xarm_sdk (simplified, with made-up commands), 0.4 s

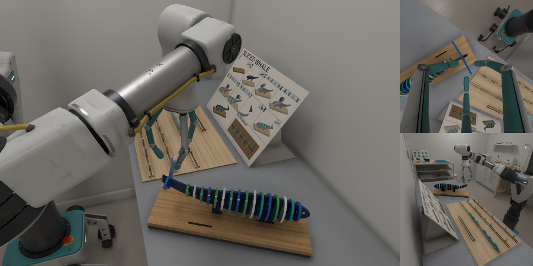R 491 -337 1027, -8 2 -100, -5 100 2, 45, tips 0 -29 200, 25 14 199, -25 15 200. Base. Camera 386 -779 1429, 29 76 -59, 95 -32 5
arm.set_servo_cartesian([490.5, -337.0, 1026.8, 178.8, -4.6, -177.3])
arm.set_gripper_position(220)
arm.move_thumb(0.0, -29.1, 199.7)
arm.move_index(25.1, 14.2, 199.4)
arm.move_middle(-25.1, 14.7, 199.5)
base.move(0.0, 0.0, 0.0)

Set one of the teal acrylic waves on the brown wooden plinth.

arm.set_servo_cartesian([514.1, -253.7, 1039.8, 177.3, -7.0, -164.8])
arm.set_gripper_position(223)
arm.move_thumb(0.0, -28.9, 199.6)
arm.move_index(25.3, 14.2, 199.4)
arm.move_middle(-25.0, 14.8, 199.4)
base.move(-0.2, 0.2, 0.0)
